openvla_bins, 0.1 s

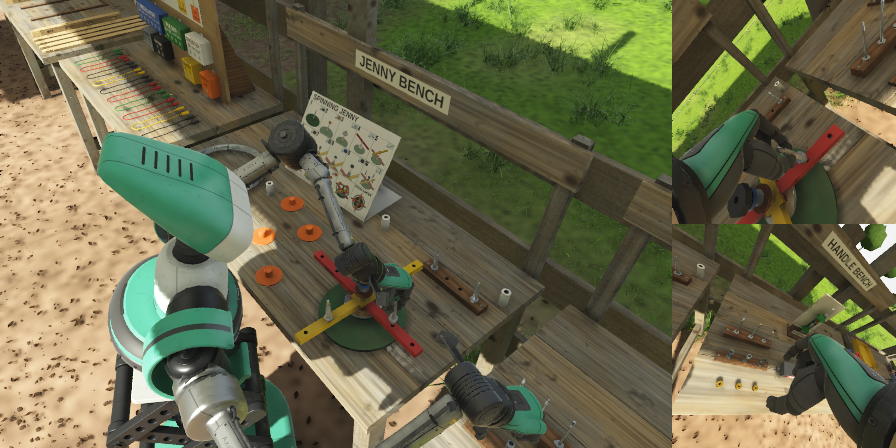R 278 339 815, 0 74 67, 95 -21 23, 42, tips 15 7 125, 15 86 125, 6 43 74, -10 41 65, -21 39 59. L 142 196 1165, 2 73 69, -92 28 -27, 1, tips 18 -33 124, 19 -54 126, 6 -45 63, -10 -43 55, -22 -42 50. Base. Camera 1081, 0 -74 -67

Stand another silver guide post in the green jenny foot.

128 128 128 128 128 128 111 128 128 128 128 128 128 128 128 128 128 128 128 128 128 128 129 128 129 130 128 128 0 128 128 128 128 128 128 128 128 128 128 128 128 128 128 128 128 128 128
